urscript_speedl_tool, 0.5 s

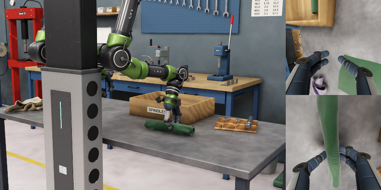R 139 422 1601, 8 99 12, 56 -15 81, 24, tips 0 -21 145, 12 20 147, -12 20 148. L -195 323 1953, 29 88 38, -53 48 -70, 23, tips 0 20 146, 12 -19 147, -12 -20 146. Base. Camera 458, 0 17 99, 100 0 0

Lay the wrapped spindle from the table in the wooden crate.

speedl(in_tool([0.002, 0.001, -0.005, 0.00, 0.00, 0.00]), a=5) # right
rq_move(236) # right
set_thumb([0.000, 0.000, 0.000]) # right
set_index([0.000, 0.000, 0.000]) # right
set_middle([0.000, 0.000, 0.000]) # right
speedl(in_tool([0.000, 0.001, -0.001, 0.00, 0.00, 0.00]), a=5) # left
rq_move(208) # left
set_thumb([0.000, 0.000, 0.000]) # left
set_index([0.000, 0.000, 0.000]) # left
set_middle([0.000, 0.000, 0.000]) # left
set_base([0.000, 0.000, 0.000])
